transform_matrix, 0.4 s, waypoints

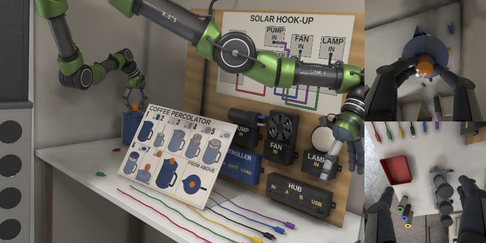R 544 -693 1064, 1 2 -100, 100 4 1, 126, tips 0 -75 146, 12 74 147, -12 74 147. L 611 455 1008, -1 1 -100, 98 -21 -1, 29, tips 0 24 145, 12 -23 147, -12 -22 146. Base. Camera -375 -1247 1382, 59 78 -22, 81 -59 7
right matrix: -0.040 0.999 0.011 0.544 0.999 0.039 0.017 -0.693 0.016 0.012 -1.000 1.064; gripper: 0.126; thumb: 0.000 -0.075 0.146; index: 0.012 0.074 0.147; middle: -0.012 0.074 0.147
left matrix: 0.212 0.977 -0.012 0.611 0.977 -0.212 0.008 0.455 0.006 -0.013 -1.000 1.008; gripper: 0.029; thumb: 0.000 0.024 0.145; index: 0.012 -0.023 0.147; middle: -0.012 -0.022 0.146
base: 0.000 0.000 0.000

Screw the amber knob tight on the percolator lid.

right matrix: -0.041 0.999 0.004 0.544 0.999 0.041 0.027 -0.691 0.026 0.006 -1.000 1.063
left matrix: 0.901 0.433 -0.002 0.611 0.433 -0.901 0.006 0.456 0.001 -0.006 -1.000 1.006; gripper: 0.015; thumb: 0.000 0.004 0.137; index: 0.012 -0.005 0.141; middle: -0.012 -0.006 0.141
